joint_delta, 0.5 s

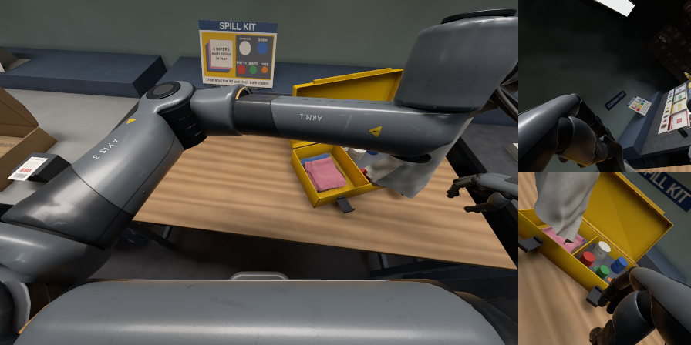R joints -36 57 44 106 89 -72 -36, 346 -600 188, -1 0 -100, 95 31 -1, 31, tips 17 23 124, 26 71 125, 6 71 125, -13 40 67. L joints 91 7 -64 101 21 -52 69, 385 -378 504, 31 -59 -74, -34 66 -67, 0, tips 16 -38 125, 24 -51 125, 6 -51 126, -14 -43 56. Torso joints 710. Base. Head 0 55. Camera 122 0 654, 57 0 -82, 0 -100 0

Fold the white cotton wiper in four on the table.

R500500499500499501499499t500500499i500500500m500499499r500500500 L530526509501536506501500t503477492i499512495m500512494r500501501 T501 B500500500
